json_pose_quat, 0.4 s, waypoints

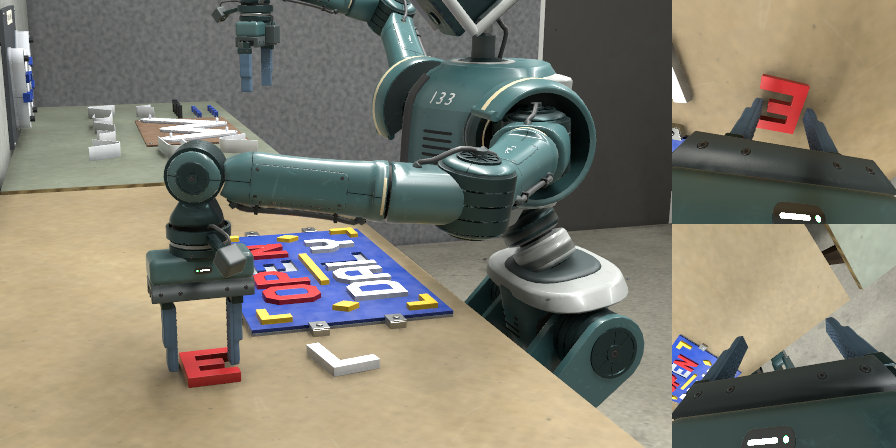R 301 -474 230, 0 0 -100, -51 -86 0, 110. L 543 408 20, 0 0 -100, 100 2 0, 57. Base. Camera 670 1396 422, -27 -93 -25, -96 27 0
{"right": {"position": [0.301, -0.474, 0.230], "rotation": [0.001, 0.965, -0.263, 0.000], "gripper": 0.110}, "left": {"position": [0.543, 0.408, 0.020], "rotation": [0.002, 0.701, 0.713, 0.000], "gripper": 0.057}, "base": [0.000, 0.000, 0.000]}

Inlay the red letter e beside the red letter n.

{"left": {"position": [0.544, 0.408, 0.020], "gripper": 0.039}}
